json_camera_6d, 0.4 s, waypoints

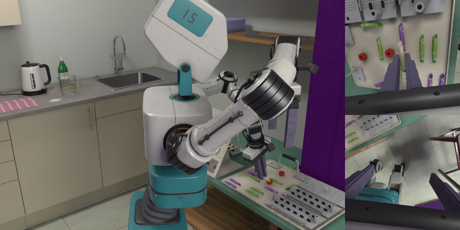R 322 57 1048, 2 94 34, 6 34 -94, 128. L 381 255 1487, 27 82 50, -73 51 -45, 12. Base. Camera 821, -2 -94 -34
{"right": {"position": [0.322, 0.057, 1.048], "rotation": [0.998, -0.043, 0.048, 0.059, 0.336, -0.940], "gripper": 0.128}, "left": {"position": [0.381, 0.255, 1.487], "rotation": [0.624, 0.247, -0.741, -0.735, 0.509, -0.449], "gripper": 0.012}, "base": [0.000, 0.000, 0.000]}

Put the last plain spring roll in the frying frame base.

{"right": {"position": [0.322, 0.056, 1.049], "rotation": [0.998, -0.043, 0.048, 0.059, 0.336, -0.940], "gripper": 0.128}, "left": {"position": [0.395, 0.190, 1.550], "rotation": [0.844, 0.158, -0.512, -0.500, 0.577, -0.646], "gripper": 0.012}, "base": [0.000, 0.000, 0.000]}
